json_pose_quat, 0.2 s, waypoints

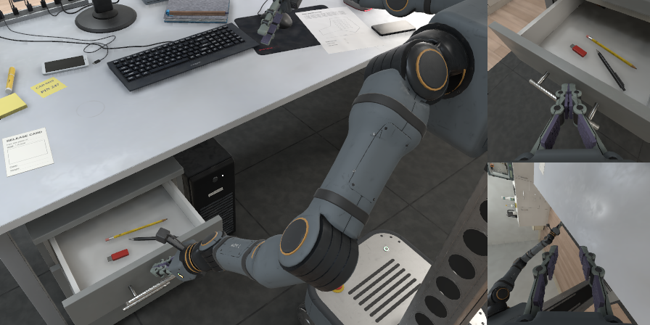R 608 65 396, -31 77 -56, 30 -48 -83, 40. L 333 591 61, 59 41 -70, 57 -82 0, 0. Camera -239 753 974, 58 -42 -70, -59 -81 0
{"right": {"position": [0.608, 0.065, 0.396], "rotation": [0.466, -0.857, -0.209, 0.068], "gripper": 0.040}, "left": {"position": [0.333, 0.591, 0.061], "rotation": [0.115, -0.880, -0.275, -0.371], "gripper": 0.000}}

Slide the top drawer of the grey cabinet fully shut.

{"right": {"position": [0.608, 0.066, 0.396]}, "left": {"position": [0.371, 0.591, 0.061], "rotation": [0.110, -0.884, -0.257, -0.376]}}
